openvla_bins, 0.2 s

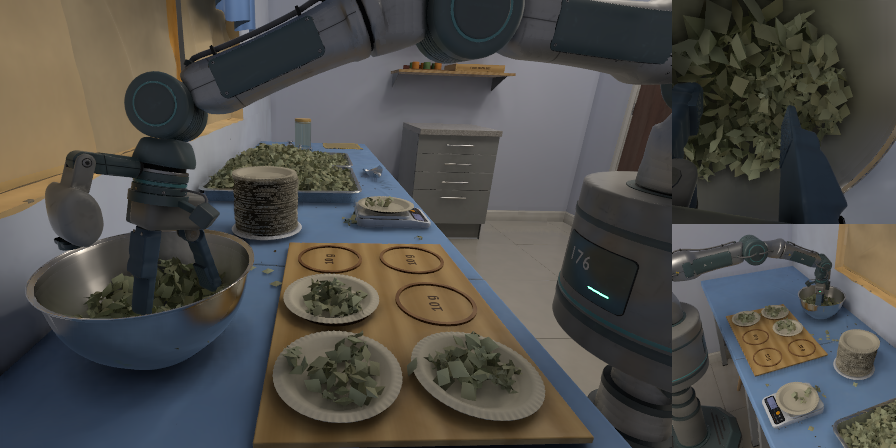R -246 103 489, -17 98 12, -56 1 -83, 87. Base. Camera 342, 3 -94 -33

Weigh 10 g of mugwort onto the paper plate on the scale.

125 137 134 132 152 132 255 128 128 128
